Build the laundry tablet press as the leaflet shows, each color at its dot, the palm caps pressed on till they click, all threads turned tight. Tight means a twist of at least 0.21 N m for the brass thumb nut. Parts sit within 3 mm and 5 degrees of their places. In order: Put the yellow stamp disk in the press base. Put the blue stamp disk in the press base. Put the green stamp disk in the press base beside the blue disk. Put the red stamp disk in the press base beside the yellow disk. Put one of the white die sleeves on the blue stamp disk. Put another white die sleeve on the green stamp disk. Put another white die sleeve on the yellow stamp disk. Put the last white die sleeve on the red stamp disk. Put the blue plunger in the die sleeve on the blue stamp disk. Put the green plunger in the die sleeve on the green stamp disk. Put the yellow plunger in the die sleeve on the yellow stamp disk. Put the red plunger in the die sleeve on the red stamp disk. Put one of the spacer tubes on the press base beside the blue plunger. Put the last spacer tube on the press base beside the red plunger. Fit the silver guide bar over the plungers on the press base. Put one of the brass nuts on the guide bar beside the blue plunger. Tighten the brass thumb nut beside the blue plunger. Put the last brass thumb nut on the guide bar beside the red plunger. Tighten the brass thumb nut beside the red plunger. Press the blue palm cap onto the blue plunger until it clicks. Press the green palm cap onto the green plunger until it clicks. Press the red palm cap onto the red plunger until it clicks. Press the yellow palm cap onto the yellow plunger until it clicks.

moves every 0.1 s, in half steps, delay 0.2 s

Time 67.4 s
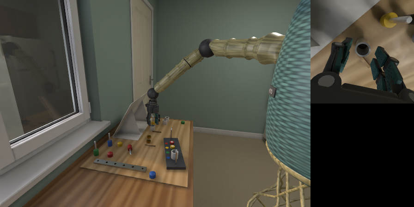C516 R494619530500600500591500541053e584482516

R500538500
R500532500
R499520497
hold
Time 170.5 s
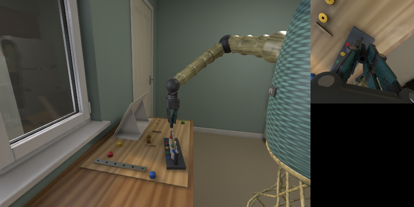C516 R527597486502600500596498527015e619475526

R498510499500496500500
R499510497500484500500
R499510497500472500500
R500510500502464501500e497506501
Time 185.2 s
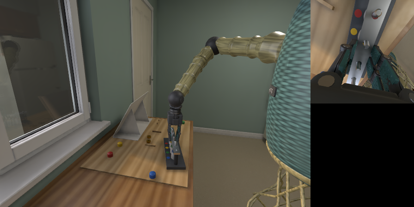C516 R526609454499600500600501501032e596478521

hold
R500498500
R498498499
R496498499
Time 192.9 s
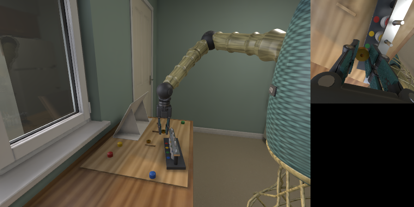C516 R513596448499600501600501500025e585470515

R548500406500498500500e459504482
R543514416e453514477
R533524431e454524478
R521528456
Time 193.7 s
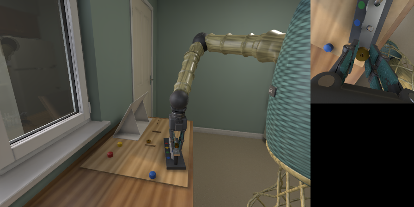C516 R526602422500600501600500501025e571475509

hold
R500502500
R502506501
R503510499
R501510498
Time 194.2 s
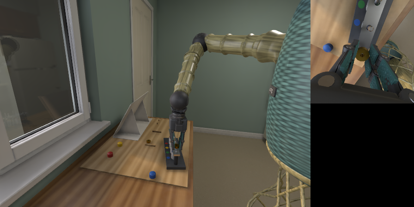C516 R527603422500600501600500501025e571475509

R500508500
R500508500
R500510500
R500510500
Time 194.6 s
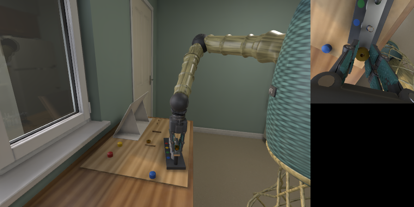C516 R527605422499600501600501501025e570476509

R500510500
R500510500
hold
R498502499
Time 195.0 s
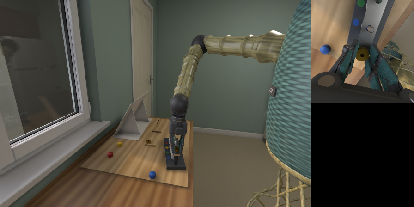C516 R527607422499600501600500501025e570478508

R500500500
hold
hold
hold
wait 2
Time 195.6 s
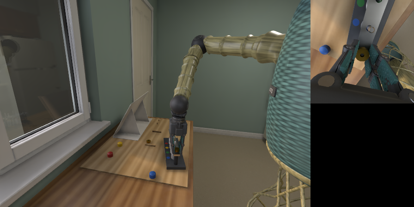C516 R527608422499600501600501501025e570478508

R500500500500526500500
R500500500500556500500
R500500500500582500500e522530518
R501500498500598500500e525544517
R501500498500604500500
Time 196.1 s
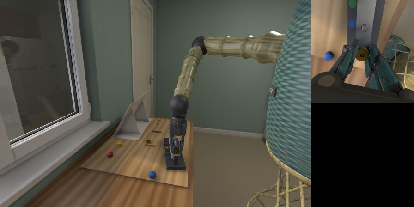C516 R527608422500600501594501465025e572481510

R501500498500606500500e523542513
R502500497500608500500
R502500497499608502500
R502500497499606502500
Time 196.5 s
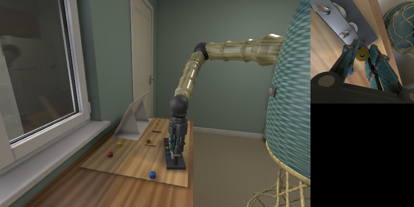C516 R527608422500600501541501409025e577490513

R503500495500608500500e525544513
R503500495500608500500
R502500494500606500500e520544506
R502500494500606500500
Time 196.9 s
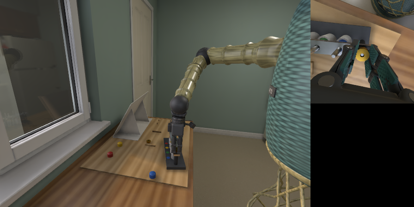C516 R527608422499600501463501407025e581497515

R502500494499608502500e521540505
R500500493499606502500
R500500493499604502500e518534505
R500500493499590502500
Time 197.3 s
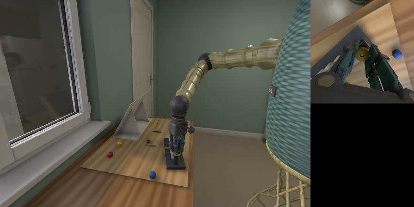C516 R527608422500600501408500462025e585505517

R500500493499570502500
R500500493499538502500e507516500
hold
R500500493499502502500
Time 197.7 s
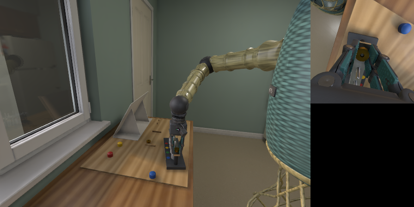C516 R527608422500600501401500512025e588510517

hold
hold
R499498497500500500500
hold
hold
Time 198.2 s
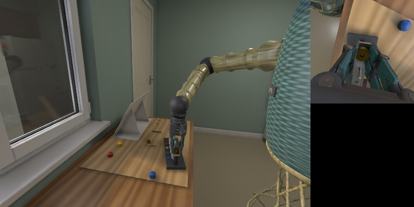C516 R527608422500600501401500514025e588510517

hold
R500500500500500500500
hold
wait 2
R501500498500494500515
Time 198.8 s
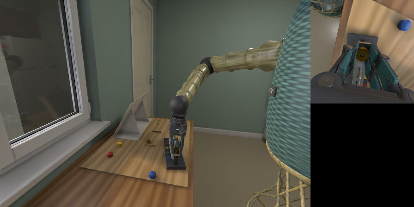C516 R527608422500600501401500514025e588510517

R499498497499468502500
R499498494500440500500e490482500
R498498496500416500500
R498498499500400500500e483470496
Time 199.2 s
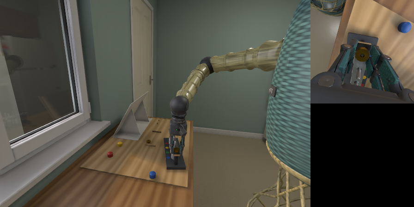C516 R527608422499600501400499499040e587508517

R500496500500394500500
R502498501501392498500e483468496
R500498500501390498500
R500498500501392498500e482464495
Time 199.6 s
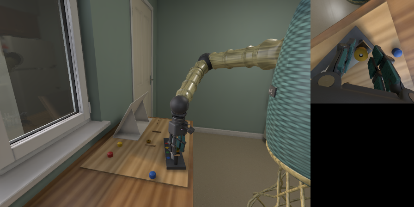C516 R527607422499600501427500432040e583501516

R498496499500394500500
R500498500500392500500e481464492
R500500500501392498500e480466491
R500500500501392498500
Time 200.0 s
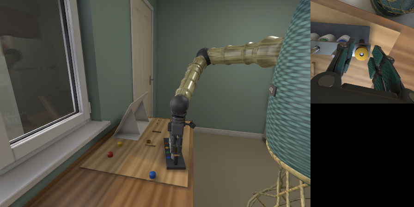C516 R527607422499600501509501400040e579493514

R498498499500392500500e479464488
R499500497500392500500
R501498498501390498500e474464482
R500498500501392498500
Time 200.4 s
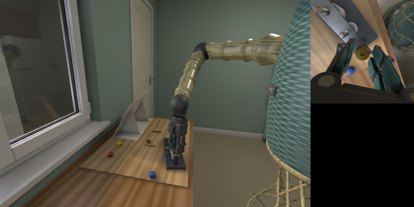C516 R527607422499600500572501430040e574485512

R501500498500392500500e475460480
R500498500500392500500e476458481
R500498500501390498500e475460480
R498500499501392498500
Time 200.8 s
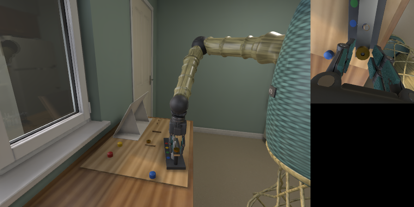C516 R527607422499600501599501514040e569476508

R498500499500392500500e472458473
R500500500500392500500
R501498498500392500500e471456468
R501498498500392500500e471456465
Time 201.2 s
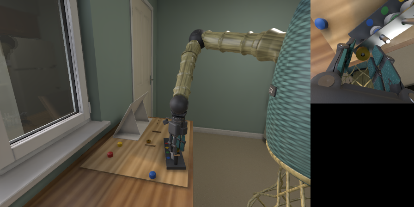C516 R526607422499600501566500575040e562467502

R500498500501392498500e468456461
R500498500501390498500
R498500499500388500500e464452451
R499500497500386500500e465454449
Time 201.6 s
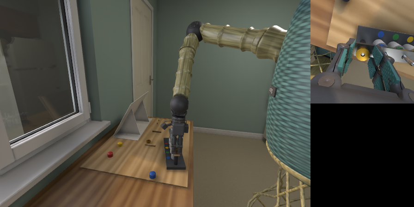C516 R527607422500600501491499600040e555457493

R500498500501390498500e464454443
R500498500501418498500
R500500500500450500500
R500500500500466500500
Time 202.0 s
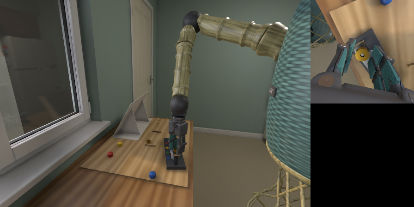C516 R527607422500600501419499558040e548448482

R500500500500470500500e488488482
R500500500500470500500
R501500498500470500500
R499500497500472500500e475474451
